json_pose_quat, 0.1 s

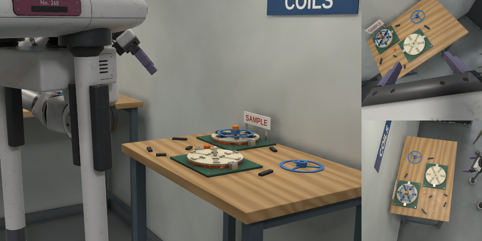R 496 41 315, 49 -41 -77, -68 -73 -5, 110. Base. Camera -518 -915 441, 75 63 -20, 64 -77 0
{"arm": {"position": [0.496, 0.041, 0.315], "rotation": [0.104, 0.873, -0.351, 0.323], "gripper": 0.110}, "base": [0.000, 0.000, 0.000]}

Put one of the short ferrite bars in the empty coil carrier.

{"arm": {"position": [0.502, 0.045, 0.305], "rotation": [0.117, 0.876, -0.349, 0.311], "gripper": 0.070}}
